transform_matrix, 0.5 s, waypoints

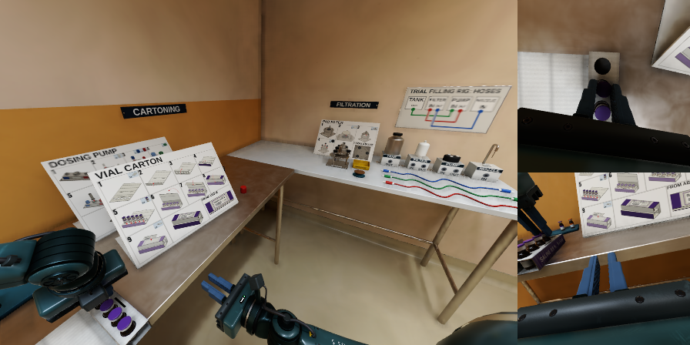R 435 5 13, 74 67 1, 67 -74 0, 14. L 447 236 54, 34 23 -91, 57 -82 0, 21. Base. Camera 117 -28 460, 87 -28 -41, -31 -95 0
right matrix: -0.010 0.670 0.743 0.435 -0.004 -0.743 0.670 0.005 1.000 0.004 0.010 0.013; gripper: 0.014
left matrix: 0.752 0.566 0.338 0.447 0.517 -0.824 0.231 0.236 0.409 0.001 -0.912 0.054; gripper: 0.021
base: 0.000 0.000 0.000

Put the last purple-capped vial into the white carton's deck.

right matrix: 0.001 0.673 0.740 0.435 -0.009 -0.740 0.673 0.005 1.000 -0.008 0.005 0.013
left matrix: 0.752 0.564 0.340 0.447 0.516 -0.826 0.228 0.236 0.410 0.005 -0.912 0.061; gripper: 0.031
